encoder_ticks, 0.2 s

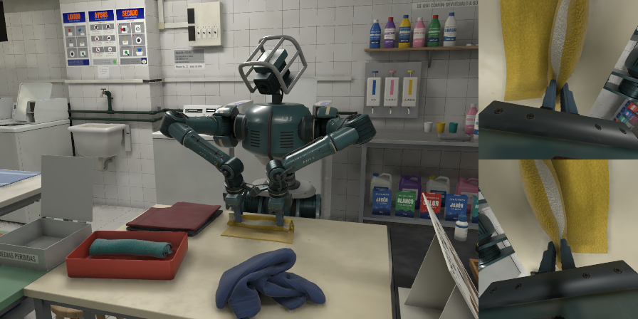R joints 101 20 -119 101 115 -69 -20, 363 -61 863, -30 1 -95, 95 -1 -30, 11. L joints 101 25 -120 104 113 -69 -22, 358 89 862, -31 0 -95, -95 0 31, 10. Torso joints 371. Base. Camera 1731 385 1397, -93 -30 -22, -30 95 -2
3196,2278,695,3193,3353,1267,1815,11,3200,2331,683,3231,3335,1262,1798,10,371,0,0,2048

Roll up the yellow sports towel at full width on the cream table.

3169,2262,701,3110,3428,1211,1739,6,3167,2315,701,3148,3403,1198,1728,7,372,0,0,2048
